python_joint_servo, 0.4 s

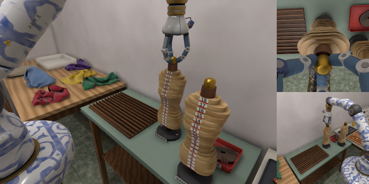R joints 12 40 6 57 -3 84 115, 621 -89 1115, 0 1 -100, -54 -84 -1, 20, tips 0 -18 144, 15 10 145, -17 8 145. Torso joints 570. Base. Camera 121 -441 1275, 60 67 -44, 73 -68 -4
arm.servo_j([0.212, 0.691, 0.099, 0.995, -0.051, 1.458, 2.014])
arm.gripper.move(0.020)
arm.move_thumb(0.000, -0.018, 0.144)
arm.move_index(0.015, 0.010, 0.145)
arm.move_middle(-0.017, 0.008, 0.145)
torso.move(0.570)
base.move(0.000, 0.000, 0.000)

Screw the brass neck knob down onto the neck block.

arm.servo_j([0.199, 0.689, 0.073, 0.990, -0.035, 1.461, 2.309])
arm.gripper.move(0.023)
arm.move_thumb(0.000, -0.020, 0.144)
arm.move_index(0.017, 0.010, 0.145)
arm.move_middle(-0.018, 0.009, 0.145)
torso.move(0.569)
